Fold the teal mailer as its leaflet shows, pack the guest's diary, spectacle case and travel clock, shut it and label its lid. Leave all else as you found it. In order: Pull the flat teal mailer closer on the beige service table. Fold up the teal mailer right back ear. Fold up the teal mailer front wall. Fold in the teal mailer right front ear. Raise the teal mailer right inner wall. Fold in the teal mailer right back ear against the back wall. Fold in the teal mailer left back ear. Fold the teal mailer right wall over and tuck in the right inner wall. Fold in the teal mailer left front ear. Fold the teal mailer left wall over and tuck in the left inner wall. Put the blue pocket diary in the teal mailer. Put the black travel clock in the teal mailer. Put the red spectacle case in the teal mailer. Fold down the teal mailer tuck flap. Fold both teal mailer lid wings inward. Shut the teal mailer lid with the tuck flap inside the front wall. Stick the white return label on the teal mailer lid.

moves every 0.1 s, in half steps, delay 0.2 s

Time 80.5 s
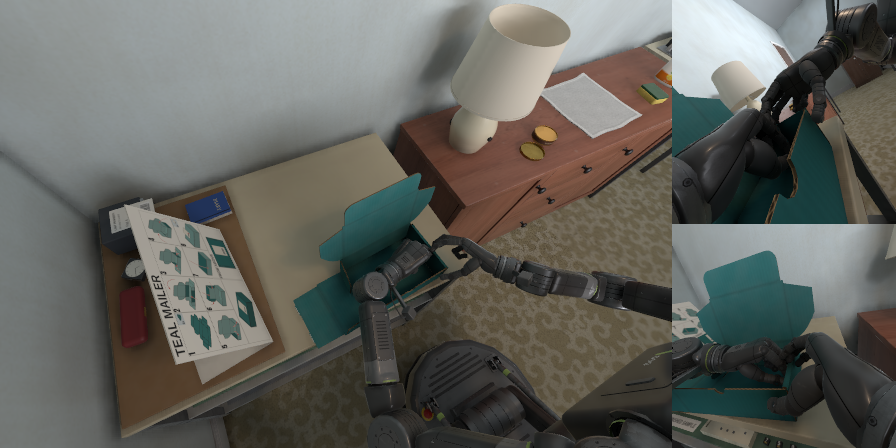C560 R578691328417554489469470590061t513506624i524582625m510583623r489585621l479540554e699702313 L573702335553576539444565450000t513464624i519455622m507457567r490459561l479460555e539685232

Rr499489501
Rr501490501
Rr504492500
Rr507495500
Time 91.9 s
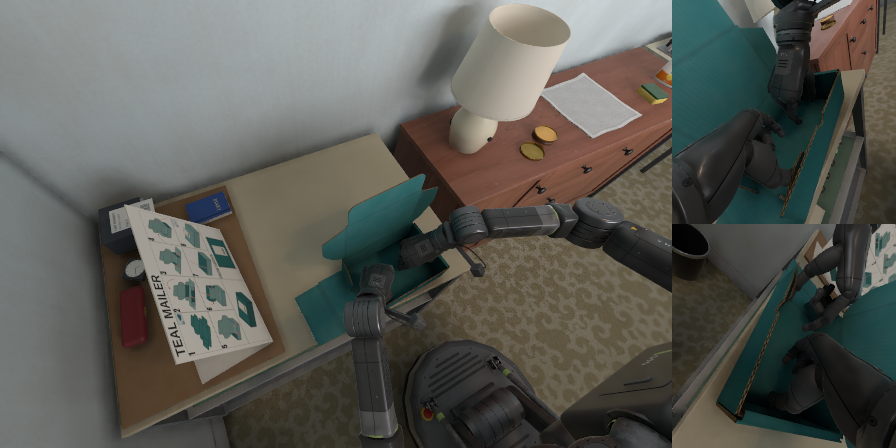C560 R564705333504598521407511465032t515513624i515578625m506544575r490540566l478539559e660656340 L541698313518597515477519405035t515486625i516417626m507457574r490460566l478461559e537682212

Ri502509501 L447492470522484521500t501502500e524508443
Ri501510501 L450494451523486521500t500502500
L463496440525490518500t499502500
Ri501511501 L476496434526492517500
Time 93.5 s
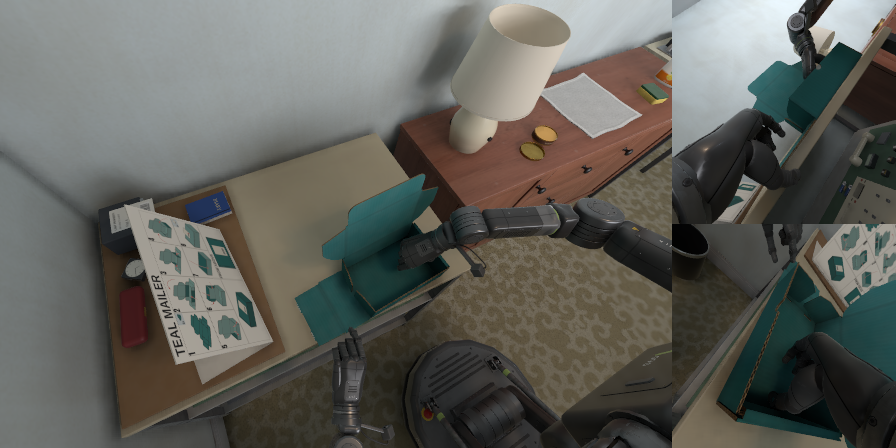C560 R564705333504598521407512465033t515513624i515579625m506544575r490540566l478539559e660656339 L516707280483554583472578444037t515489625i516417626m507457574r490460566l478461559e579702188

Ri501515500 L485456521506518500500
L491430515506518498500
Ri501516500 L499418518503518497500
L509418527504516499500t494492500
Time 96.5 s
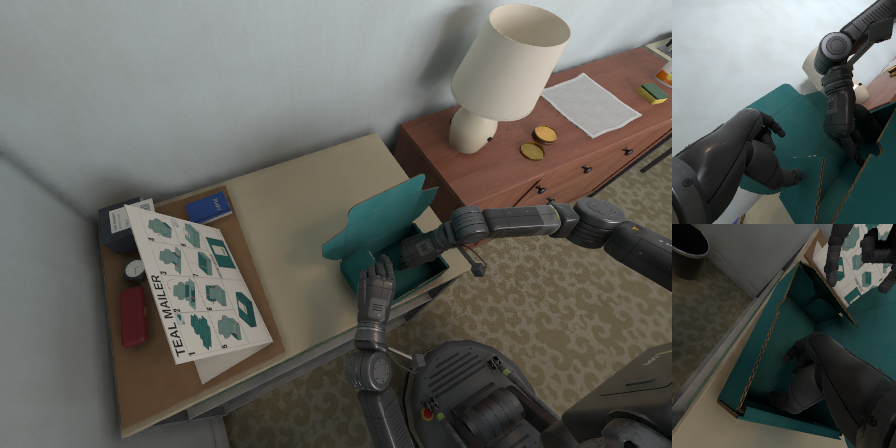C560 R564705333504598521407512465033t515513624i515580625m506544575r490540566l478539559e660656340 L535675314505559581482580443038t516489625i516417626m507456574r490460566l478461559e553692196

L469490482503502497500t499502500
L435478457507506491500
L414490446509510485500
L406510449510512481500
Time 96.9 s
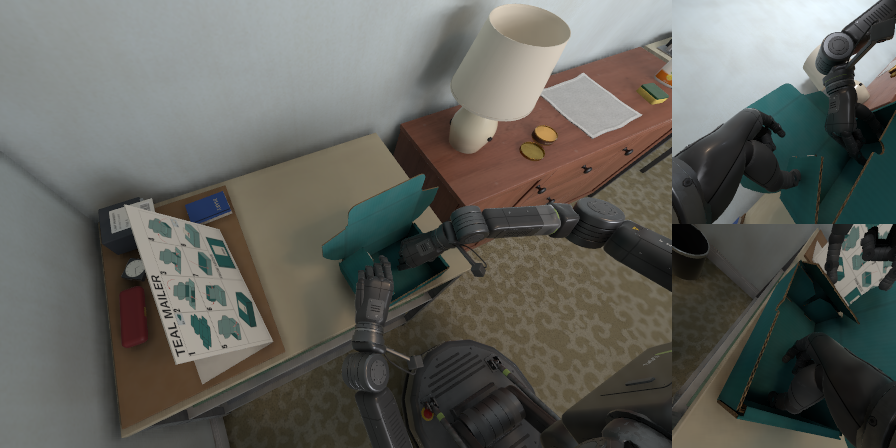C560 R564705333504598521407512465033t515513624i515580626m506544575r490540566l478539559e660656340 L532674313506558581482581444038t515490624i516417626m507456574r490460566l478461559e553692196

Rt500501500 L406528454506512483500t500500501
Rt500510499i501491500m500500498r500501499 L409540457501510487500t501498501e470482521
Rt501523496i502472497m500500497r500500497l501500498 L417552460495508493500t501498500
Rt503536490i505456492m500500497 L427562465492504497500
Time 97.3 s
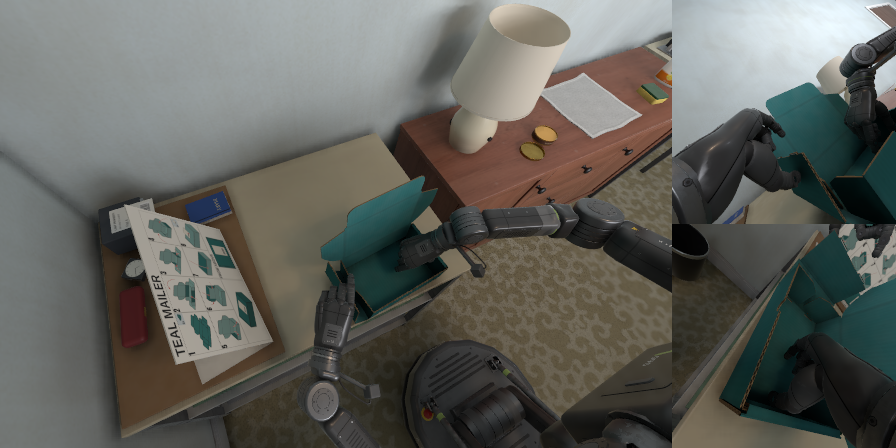C560 R563705332504598521407511464038t515514624i514590625m506544575r490540566l478539559e660656339 L513675301519551584488586450040t514492624i516417626m507456574r490460566l478461559e551693200

Rt503530489i506456489m500500497r500500497l501500497 L454544477
Rt499479503i500510501m500500502r500500502l500500502 L486516493
Rt498469507i497530506m500500502r500500502l500500502
Ri496531506
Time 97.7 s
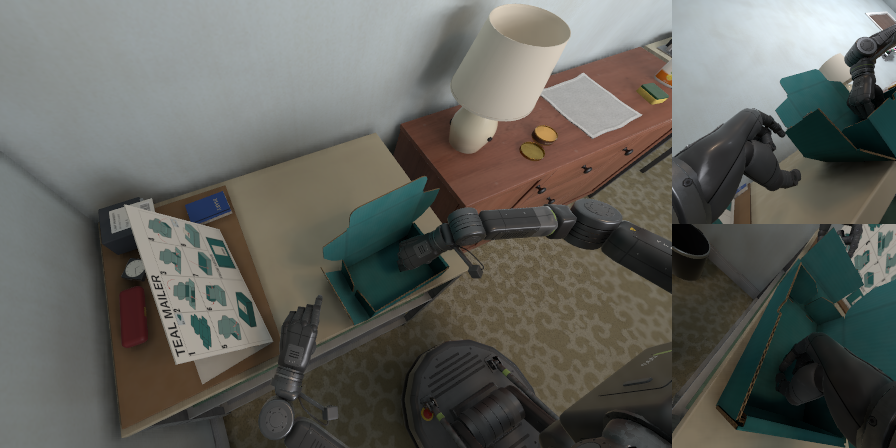C560 R563707332505598521407512464000t517544617i518555620m506544571r490540563l479539557e660657339 L497687293525552582490585449038t515490624i516417626m507456574r490460566l478461559e545689204

Ri497530503m500500502r500500501l500500501
Ri498527501m500500501
Ri498525500
Rt500498500i499523500 L498500501500502500500
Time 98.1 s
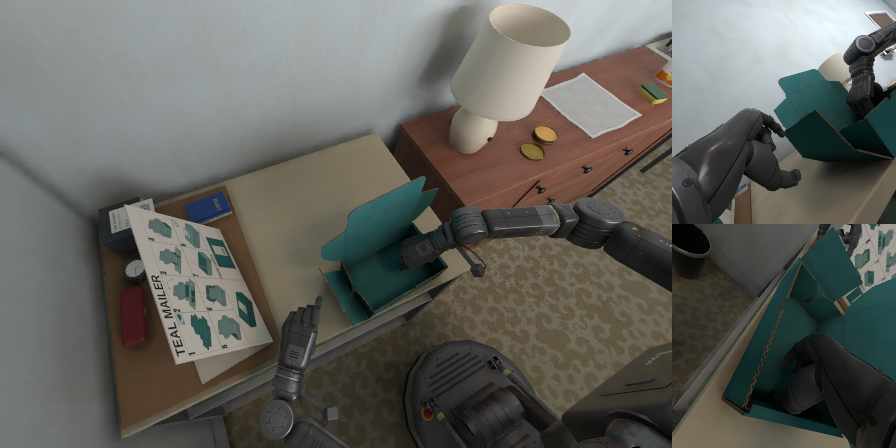C560 R564705333505598521407513465027t515515624i515571624m506544573r490540565l479539559e660656339 L498686293524553581489585448038t515490624i516417626m507456574r490460566l478461559e545689204

hold
Ri501515500
Rt499497500i502510500
Ri503506500
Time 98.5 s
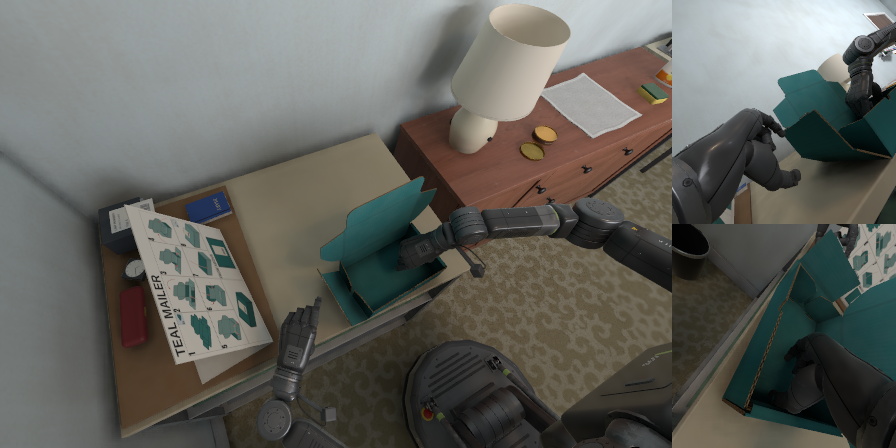C560 R563705332504598521407512465035t516515624i513587625m506544574r490540566l478539559e660656339 L497687293525553581489585448038t515490624i516417626m507456574r490460566l478461559e545688204

Rt499496500i503502500
Ri504499501 Lt500504501i500495501m499500508r500501503
Ri504497501 Lt500512501i502488501m498491529r500502518l502504509
Ri504495501 Lt500518500i505481499m498465546r497482546l500495534
Ri504494501 Lt500518498i505486499m498440541r496443552l496465548
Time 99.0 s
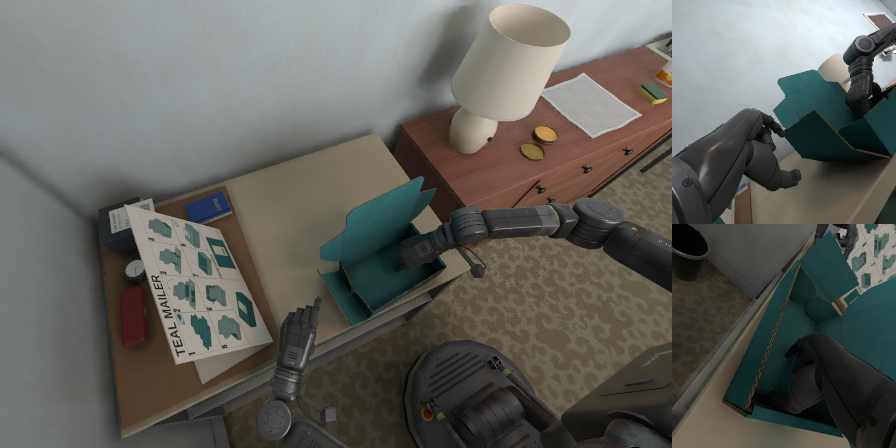C560 R563705332504598521407511465038t516514625i513591625m506544574r490540566l478539559e660656339 L497687293525553581489585448039t515490624i515416626m506457576r490460567l478461559e545688204

Ri504492501 Li504489498m499446522r496438536l490436534
Ri504490500 Lm500473504r500451510l492441510
Ri504488500 Lm500489499r501479498l498469495
Ri504487500 Lr501491498l501489495
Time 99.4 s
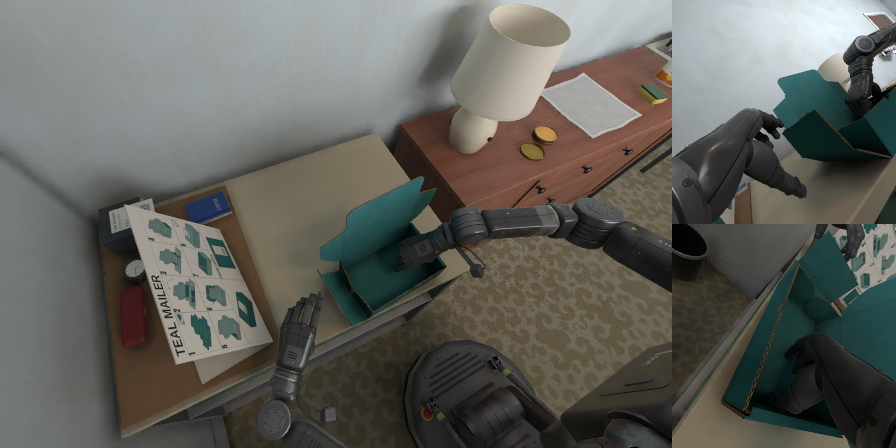C560 R563705332503598521407510465039t515513625i514590625m506544574r490540566l478539559e660656339 L497687293525553581489585448095t515510624i521397625m504404626r486415623l475431609e545688204

Ri504485500 Lt500497501i500502501m500500499r500498499l501497499
Rt499500500i503484501 L502518510496502501500t500490501i500510501m500508499r500506500l500503502
Rt500502500i503485500 L500548522493508503500t500485501i500516501m500512500r500512500l500507504
Ri502488500 L511544532494514502500t500487500m500513500r500512500
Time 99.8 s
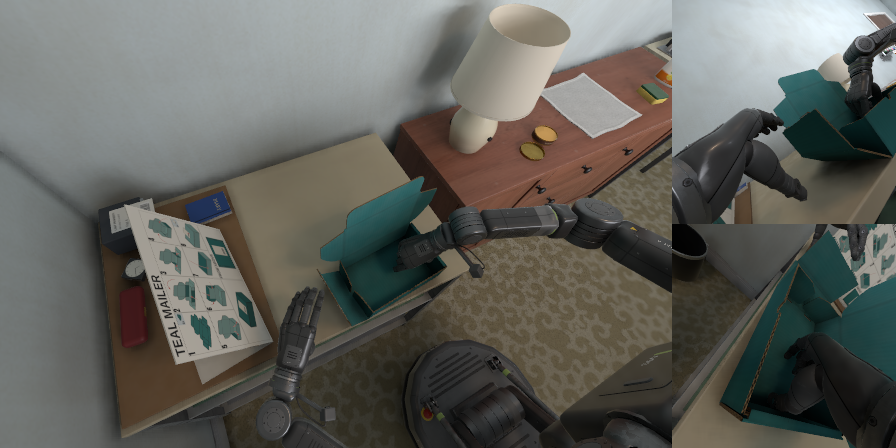C560 R563705332503598521407510465038t515511624i515586625m506544574r490540566l478539559e660656339 L497687293525553581489585448096t515512623i521394624m504395625r487394622l472398603e545688204

L528514536499514503500t500489500i500510500m500513501r500512500l501509504
Ri501496501 L541488537501516504500i500503500m500504500r500509500l500507502
Ri500501501 L545482536503518503500t501479499i499512500m500507500l500506501e493498520
Ri499505502 L549484530505520502500t500498500i500501500m500501500
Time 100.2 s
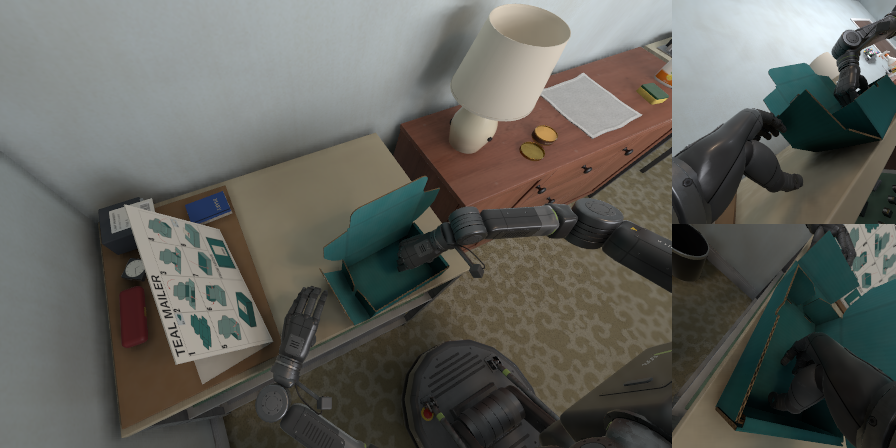C560 R563705332504598521407511464030t515513624i517572624m506544574r490540566l478539559e660656339 L500694299531556577483583447070t515496624i521411625m504410625r487408622l472407608e543688211

Ri499508502 L552488518505520502500t500488499i500506500m500505500
Ri499510502 L553492513505520502500t499509500i501496500m500501500l500501500
Ri499512502 L545492514503522503500l499496499
Ri499514501 L540492518499524507500i500496500m500499500
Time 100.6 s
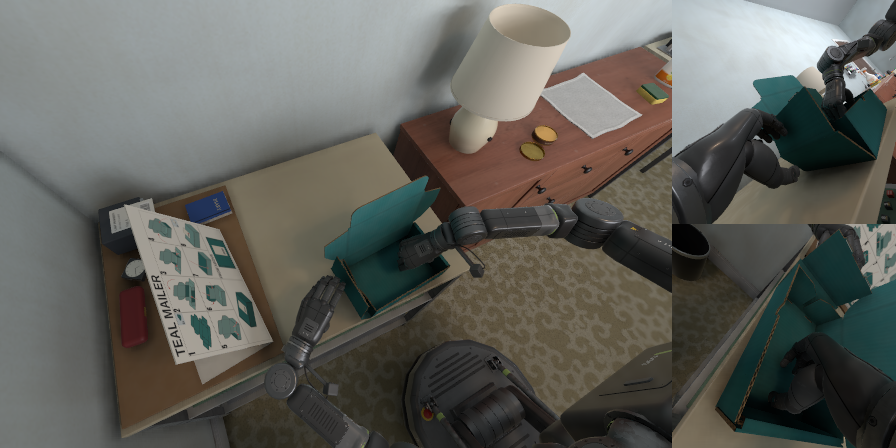C560 R563705332505598521407512464028t515513624i516569625m506544574r490540566l478539559e660656339 L511691305541554574474584453054t515485624i521417626m504415625r487414622l473416611e543689215

Ri499516501 L539492521491526515500i500497500
Ri499518501 L536494520485526521500l500500499
Ri499519501 L533496519479524528500l500500499
Ri499521501 L529502518473522535500l500498499
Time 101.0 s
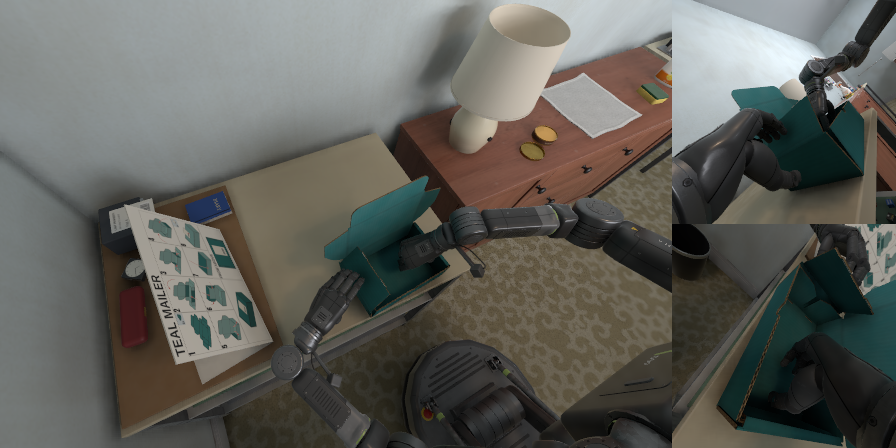C560 R564705332505598521407512464028t515513624i516570625m506544574r490540566l478539559e660656339 L520690308550558565461582457062t515491624i521414625m504415625r487414622l473414610e542688219

Ri498523500 L526510516469520541500i500501500
Ri498524500 L517510510474514532500
Ri498526499
Ri498526499
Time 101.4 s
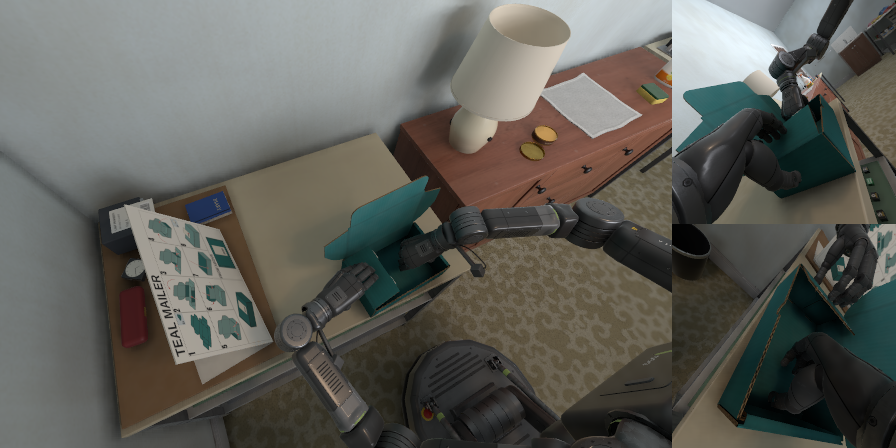C560 R564705332505598521407512464029t515513624i516572625m506544574r490540566l478539559e660656339 L527691311542580544435560453063t515492624i521413625m504415625r487414622l474417611e536681223

Ri499526499 L500502500500500500500i501501500
L501502502t500499500i501500500l499494498
L509508505493500509500t500495500i500505500m500505500r500505500l499498499
L520516511486502523500l499498499e491488495
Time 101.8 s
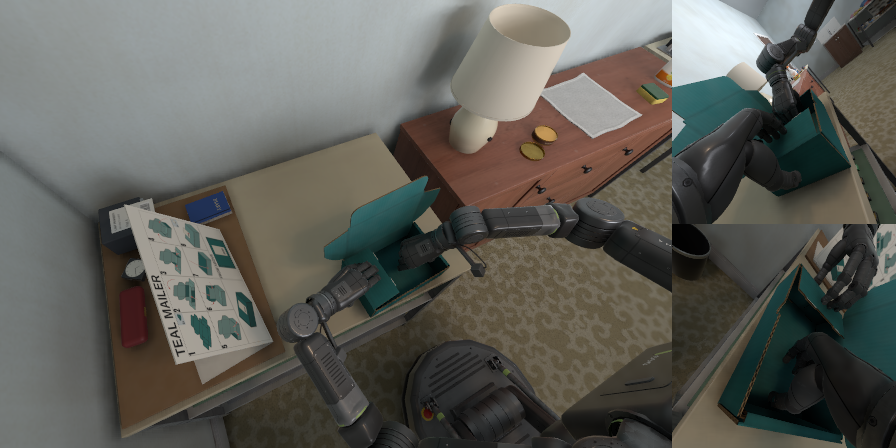C560 R564705333505598521407512464034t515513624i514582625m506544574r490540566l478539559e660656339 L527692311538584538431553451063t515492624i521414625m504414625r487414622l474417611e534679224

Ri502507499 L520520511483502526500t500495500i499500500m501500500r500505500l499498499
Ri503501500 L509524505487500520500t501500500m500498500r500505500l499497498
Ri503496501 L503524501490500513500t501492500i500504500m500502500l499502498
Ri504491502 L500520500493500509500t501493500r500503500l499503498
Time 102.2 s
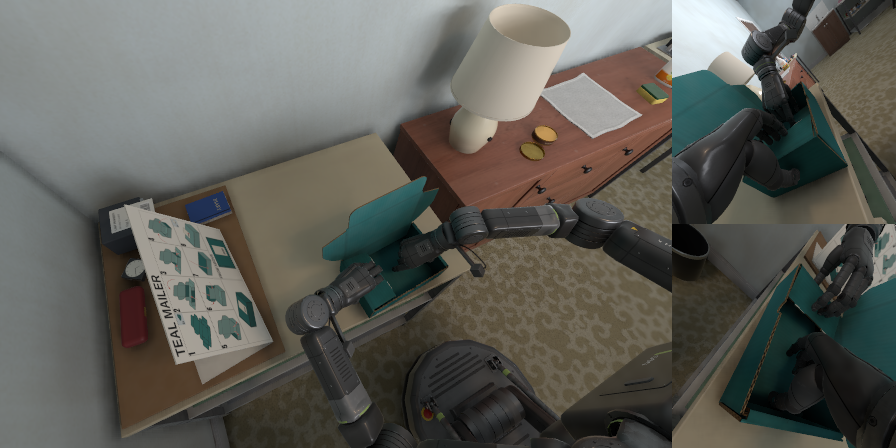C560 R563705332504598521407511464042t515513624i512597624m506544574r490540566l478539559e660656339 L529695312526592531424539448056t514489624i521418625m504418625r487419622l474418611e533677223

Ri504488502 L500514500493500509500i500507500m500504500r500501500
Ri504485502 L499512498493500509500t500495500m500504500r500502500l499502499
Ri504483502 L499510498493500509500t501495500i500505500m500504500l500502500
Ri504481502 L499510498494500511500t500495500r500502500l500503500
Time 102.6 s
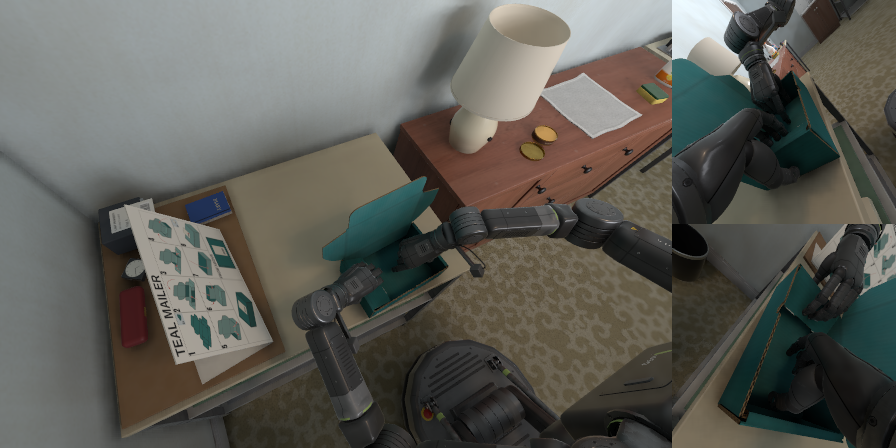C560 R563705332503598521407510464041t515513624i513596624m506544574r490540566l478539559e660656339 L529700311518595525421529446051t515485624i521419625m504419625r487422622l473421609e533677223

Ri504478501 L499508498492500512500t500495499i501505499m500504499r500503500l500504500
Ri505476501 L497504499492500512500t500495499i500505499m500504499r500501500l500504500
Ri505476500 L499502498493500509500t500496499i500505499m500505499r500501500l500503500
Ri504477499 L499502498493500509500t500497500i500504500m500504500r500502500l500502500
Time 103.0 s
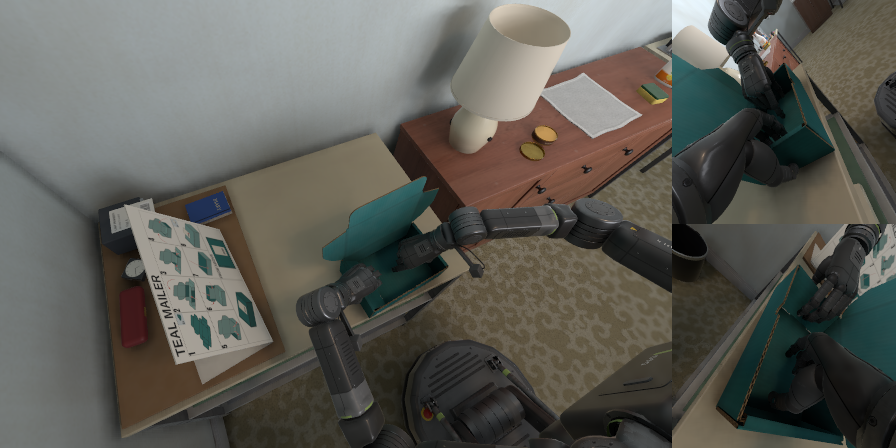C560 R562705332503598520407510464039t515513624i513592625m506544574r490540566l478539559e660656339 L528702311511597520419520445042t515480624i521423625m504422625r487424622l472424609e532676223

Ri503480498 L497498497t500497500i500504500r500501500l500502500
Ri503484498 L497492497t500496499r500501500
L496488495504500494500t500495499i500504500m500503500r500501500l500503500
Ri501494500 L494486496511500485500i500505500
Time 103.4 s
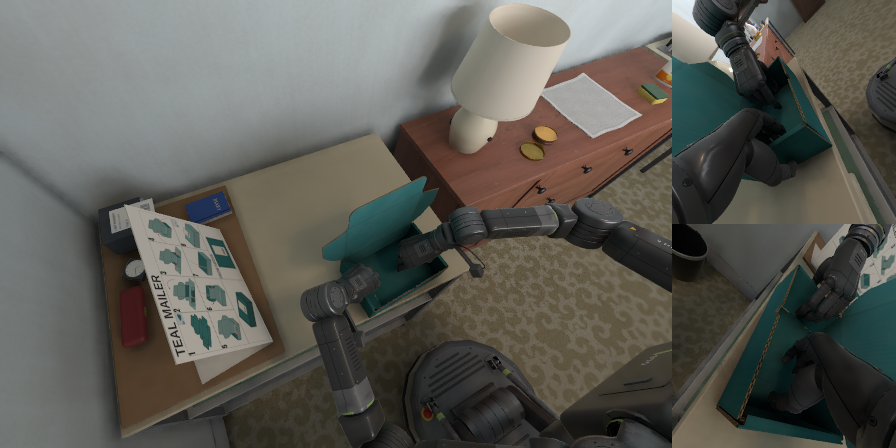C560 R563705332503598520407510464031t515513624i516575625m506544574r490540566l478539559e660656339 L527702310505599515418513444035t515476624i521426625m504426625r487426622l472427609e531674224

Ri501498501 L494488496512500482500t501495500m500504500r500501500
Ri500500501 L496488495511500485500t501494499i500506499m500504499r500502500l500502500
Ri500503501 L497488497508500488500t501493499i500507499m500505499
Ri500504501 L499492498505500491500t500493498i500508498m500506499l500503500
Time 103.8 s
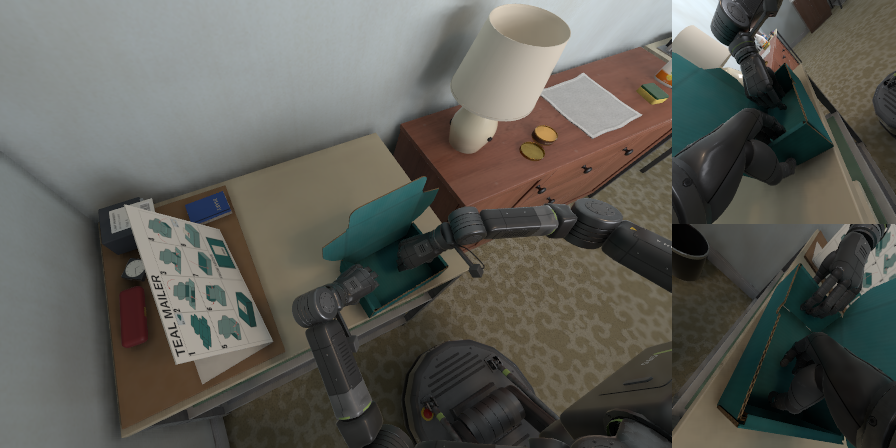C560 R563705332504598521407511464028t515513624i517570624m506544574r490540566l478539559e660656339 L526700310513597521420523445029t515472623i521428625m504427625r487427622l472430609e531675223

Ri500506501 Lt500492498i500508498r500502500
Ri500508501 Lt500490497i500508498m500505499
Ri499509501 Lt501489497r500502500l501502500
Ri499511502 Lt501487497i499507499m501504499r500502499
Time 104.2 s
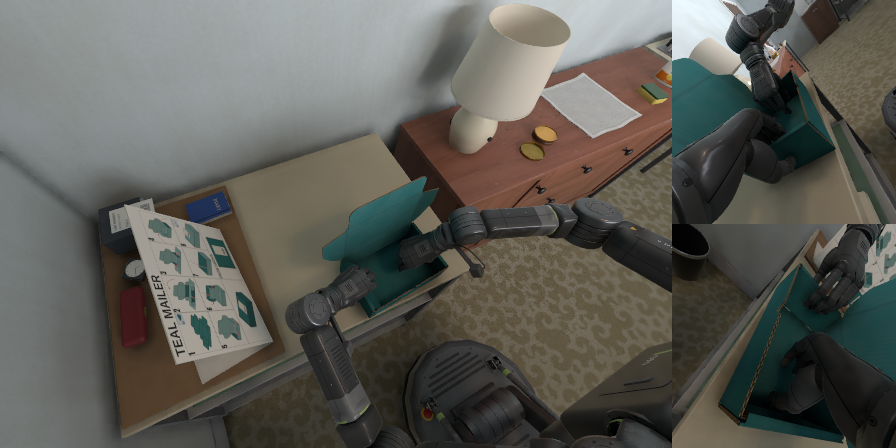C560 R563705332504598521407512464029t515513624i516571625m506544574r490540566l478539559e660656339 L526699310520595525421531446023t515470623i521432625m504431625r487429622l472432609e532676223

Ri499512502 Lt501486496m501504499r500502499
Ri499514502 Lt501485496i500507499m500505499r500502500
Ri499515501 Lt502484495i500508498m500505499l500502500
Ri499517501 Lt502482494i500508498m500505499r500501500
